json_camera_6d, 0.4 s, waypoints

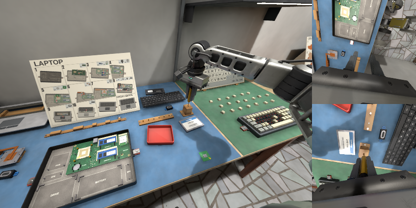R 163 -33 548, 2 78 62, -64 -47 61, 16. L -350 135 195, 0 78 63, 30 60 -74, 37. Base. Head -17 39. Camera 423, 0 -78 -63
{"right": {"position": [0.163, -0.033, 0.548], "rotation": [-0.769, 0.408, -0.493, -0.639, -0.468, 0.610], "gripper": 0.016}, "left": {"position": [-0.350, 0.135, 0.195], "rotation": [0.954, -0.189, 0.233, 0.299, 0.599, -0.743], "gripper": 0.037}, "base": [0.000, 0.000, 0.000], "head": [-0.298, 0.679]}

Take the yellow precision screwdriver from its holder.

{"right": {"position": [0.161, -0.068, 0.517], "rotation": [-0.758, 0.416, -0.503, -0.652, -0.460, 0.602], "gripper": 0.000}, "left": {"position": [-0.349, 0.135, 0.195], "rotation": [0.954, -0.189, 0.233, 0.299, 0.599, -0.743], "gripper": 0.037}, "base": [0.000, 0.000, 0.000], "head": [-0.297, 0.679]}
